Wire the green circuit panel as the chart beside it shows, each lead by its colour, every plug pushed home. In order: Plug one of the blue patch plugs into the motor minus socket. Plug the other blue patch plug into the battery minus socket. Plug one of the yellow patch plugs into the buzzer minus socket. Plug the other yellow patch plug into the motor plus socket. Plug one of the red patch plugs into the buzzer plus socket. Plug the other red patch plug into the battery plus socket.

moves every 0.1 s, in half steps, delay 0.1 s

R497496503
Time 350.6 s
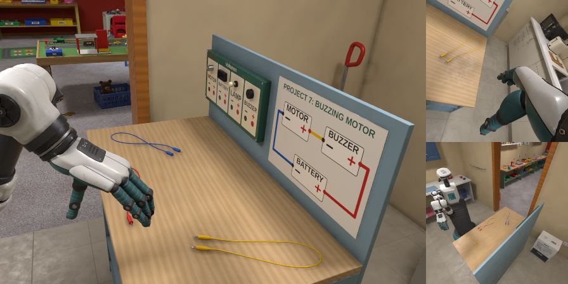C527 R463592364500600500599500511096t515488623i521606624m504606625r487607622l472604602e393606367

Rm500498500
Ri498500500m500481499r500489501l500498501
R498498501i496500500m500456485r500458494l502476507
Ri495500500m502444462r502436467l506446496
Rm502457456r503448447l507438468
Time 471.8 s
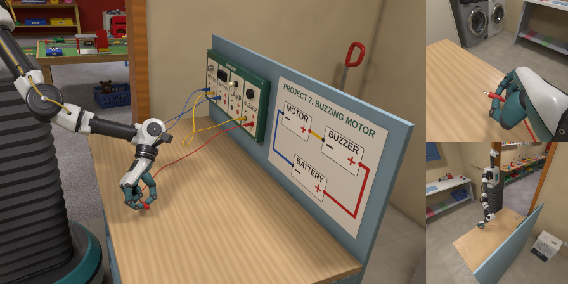C527 R460650446534587464427500432001t518534606i519556608m507544563r490543556l478542551e383594484

R499462503
R498478501
Rt500503499
hold
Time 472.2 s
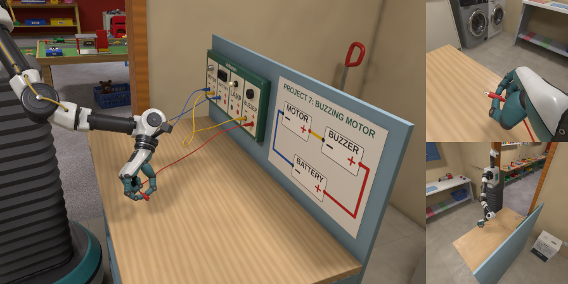C527 R460645446534587464427500432001t518534606i519556608m507544563r490543556l478542551e383592481

hold
B500500502
B501502512
B502504528
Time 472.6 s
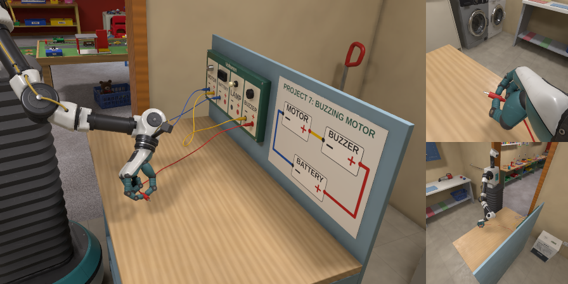C527 R461646447535587464427500431001t518534606i519556608m507544563r490543556l478542551e383592482

B503506544
B504507557
B505509567
B505510572
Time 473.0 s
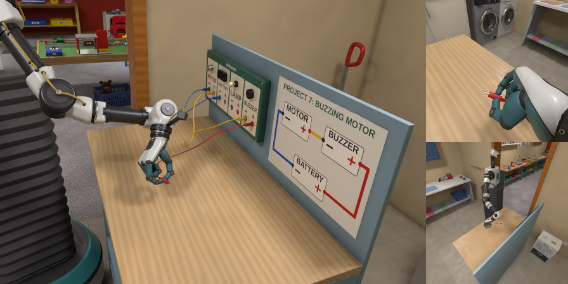C527 R475645476540587470439500421001t518534606i519556607m507544563r490543556l478542551e393593498

B505510571
R496496501 B504510568
B504509560
B503507550
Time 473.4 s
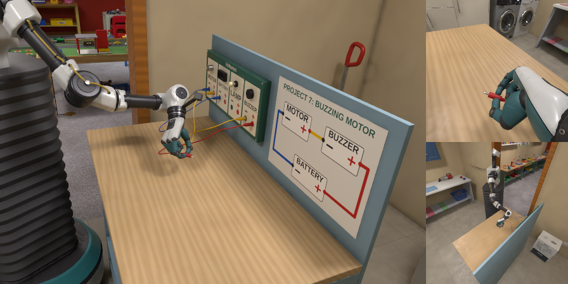C527 R485646515545587478456500410001t518534606i519556607m507544563r490543556l478542551e401593520

B503504535
B501502518
hold
hold
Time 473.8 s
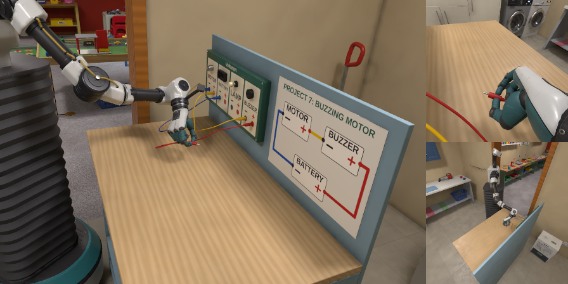C527 R488646528546587481462500407001t518534606i519556607m507544563r490543556l478542551e403593528

hold
hold
hold
hold
